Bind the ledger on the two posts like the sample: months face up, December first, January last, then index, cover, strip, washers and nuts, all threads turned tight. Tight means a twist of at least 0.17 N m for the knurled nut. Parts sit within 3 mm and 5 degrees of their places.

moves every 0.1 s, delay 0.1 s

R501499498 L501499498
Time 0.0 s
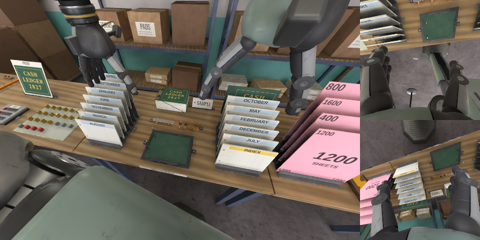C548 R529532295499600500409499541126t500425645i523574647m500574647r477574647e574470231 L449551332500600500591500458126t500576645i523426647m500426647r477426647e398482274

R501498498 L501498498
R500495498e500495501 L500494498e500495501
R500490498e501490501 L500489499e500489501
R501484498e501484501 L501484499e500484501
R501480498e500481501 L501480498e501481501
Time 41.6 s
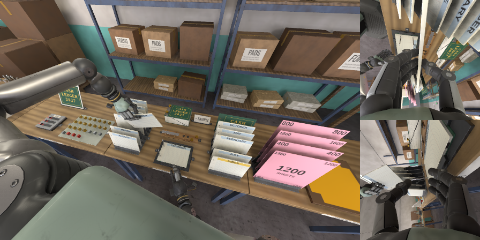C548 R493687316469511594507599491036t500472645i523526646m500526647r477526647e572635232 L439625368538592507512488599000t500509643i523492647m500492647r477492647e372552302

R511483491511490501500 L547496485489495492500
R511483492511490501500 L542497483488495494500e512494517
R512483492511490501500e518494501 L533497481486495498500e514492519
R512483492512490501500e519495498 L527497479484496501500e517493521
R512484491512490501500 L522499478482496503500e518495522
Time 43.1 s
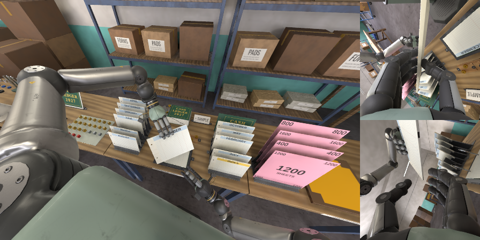C548 R509659304426462555492587549036t500472645i523526646m500526647r477526647e595624236 L484625336541570442482569570000t500509643i523492647m500492647r477492647e398550330

R503495497503498500500 L515500483487498503500
Re500501497 L510500488492498502500
L505499493495498501500t500482491r500515492
hold
R500499499
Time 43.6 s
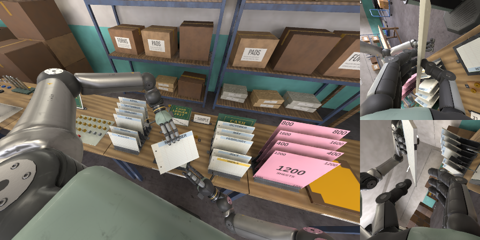C548 R510657302424459550489584553036t500472645i523526646m500526647r477526647e597624236 L490625328541559430475581554000t500509643i523492647m500492647r477492647e403553334

hold
hold
R496492502500500501500
R490483506
R486474513500501502500
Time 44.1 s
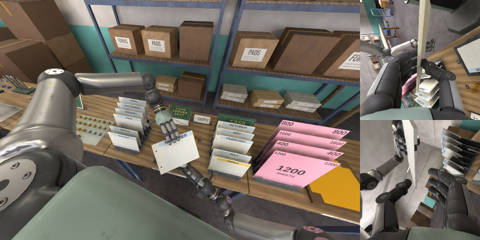C548 R509655304424458550489584553036t500472645i523526646m500526647r477526647e597623237 L491625328541559430475581554000t500509643i523492647m500492647r477492646e403554334

R485468518
R489470516
R495475511
R499484505 L501499498t500483492i500517491m500516492
R500492500
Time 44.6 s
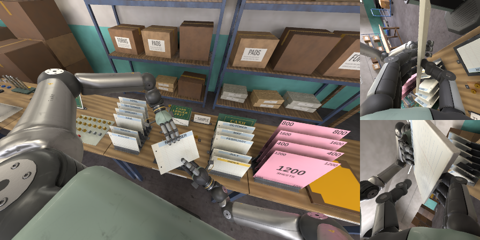C548 R503641311425457551488584553036t500472645i523526646m500526647r477526647e601617245 L491625328541559430475581554000t500509643i523492647m500492647r477492646e404553334

hold
hold
hold
R501499499
hold
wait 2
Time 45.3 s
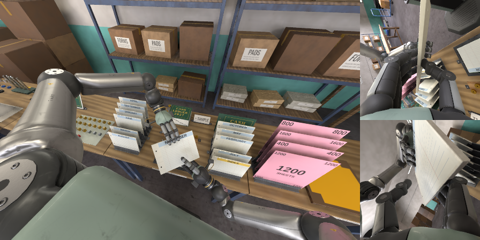C548 R503640312425457551488584553036t500472645i523526646m500526647r477526647e602616246 L491625328541559430475581554000t500509643i523492647m500492647r477492646e404554334

R501499498
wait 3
Rt500514500i500499500m500499500r500499500
Rt500523493
Rt500525491
Rt500524489r500499500
Rt500520489
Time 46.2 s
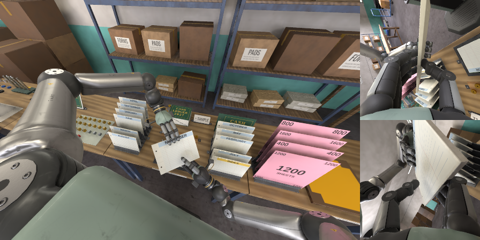C548 R503640312425457551488584553015t500493640i523525646m500525647r477525647e602616246 L491625328541559430475581554000t500509643i523492647m500492647r477492646e404554334

Rt500518490
Rt500514492
Rt500511494 Lt500484493r500516492
Rt500513493m500498499r500497499
Rt500513494i500497500m500496499r500495499
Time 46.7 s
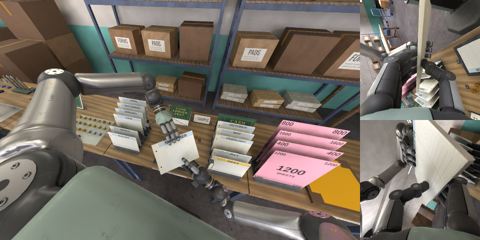C548 R503640312425457551488584553000t500511631i523526647m500527647r477527647e602616246 L491625328541559430475581554000t500509643i523492647m500492647r477492646e404554334

Rt500514490i500494500m500493498r500492498
Rt500514487i500489499m500488497r500487496
Rt500509492i500487498m500485496r500485496 L501499498t500487495i500514493m500512494r500511495
R501500498 L501500497t500496498i500505498m500504498r500504498
R501501497 L501501496t500500499i500499500m500499500r500499500
R501502496 L502502495t500501500
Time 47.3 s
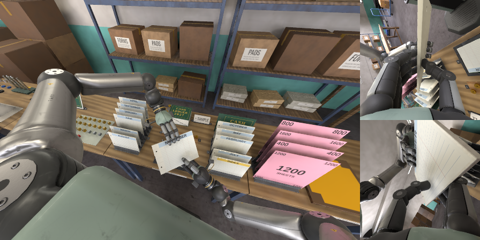C548 R504640312425457551488584553000t500512633i523529648m500529647r477529647e602616245 L491625328541559430475581554001t500510644i523492647m500492647r477493646e403554334

R502503494 L502503494i500499500m500499500r500499500
R503505493 L501500497t500501500m500499500r500499500
R503507493 L501496501t500503500i500497500m500497500r500497500e504494502
R502509495499502500500 L502489508502501500500t500507500i500492499m500492500r500492500
R500509499496505500500 L505485513504502501500t500510500r500492500
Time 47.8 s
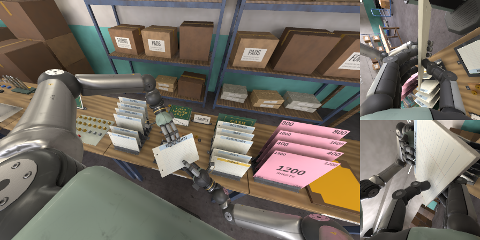C548 R505643309425458551488584553000t500512632i523528648m500528647r477529647e601618243 L491626328541559430476581553006t500513644i523489647m500490647r477490647e404553334

R496510505492508500500 L517487514508504501500t500510501
R493511511489510499500 L530491514512506502500t500504501
R491512515487511499500 L541493515515507502500t500500501r500498500
R491512517486512498500 L546495514517507502500t500498500
R491511516486513498500 L546496513517508502500
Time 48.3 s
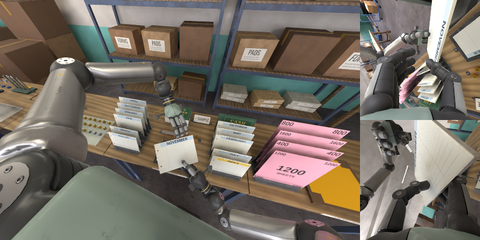C548 R502649314434468567496592540000t500511633i523528648m500528647r477528647e598621241 L503621336534571438479570568022t500522645i523482646m500482647r477482647e417547340

R490511516486513499500 L545496513517508502500
R489511516486512499500e485507503 L546496513518508502500
R490511516486512498500 L545496513518507502500
R489511518486513498500 L546496513518508502500
R489512518485513498500 L546497513517508502500
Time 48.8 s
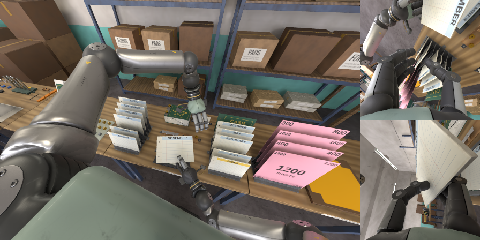C548 R497657324451490587505599514000t500511633i523528648m500528647r477528647e591625241 L527619345523588459489544589021t500521645i523482646m500482647r477482647e442538344

R489511517485512499500 L547499513517508501500e553485492
R490510517487512499500 L545502513518507501500e554486488
R491512515489511499500 L541504512516507501500e549492487
R493513511491508499500 L534506510514506501500
R496513505494504499500 L519504505508503501500
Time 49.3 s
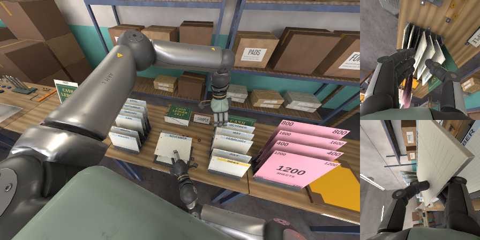C548 R492664335473514595507599488000t500510633i523528648m500528647r477528647e577630242 L551620353516598485502515599021t500521645i523482646m500482647r477482647e470531339

R498511502 L506501501503501500500
R498508500499501500500
R498504499
hold
R501499499
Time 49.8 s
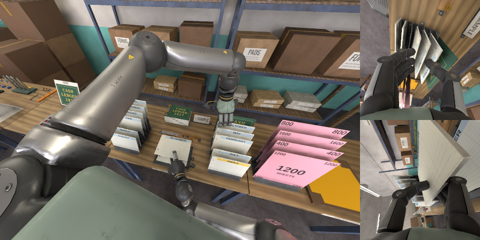C548 R491670337477520595507598481000t500511633i523528648m500528647r477528647e572631241 L557622355515599492505507600021t500521645i523482646m500482647r477482647e476531337

hold
hold
hold
hold
R498499499 L498499498
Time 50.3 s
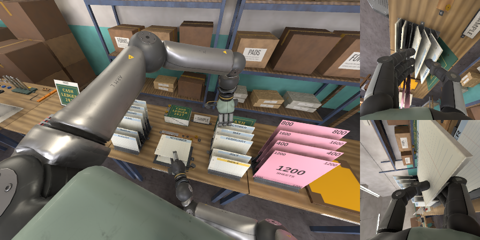C548 R491670337477520595507598481000t500511633i523528648m500528647r477528647e572631242 L556622355515598492505507600021t500521645i523482646m500482647r477482647e476531337

L498499498
L498499499
hold
hold
hold
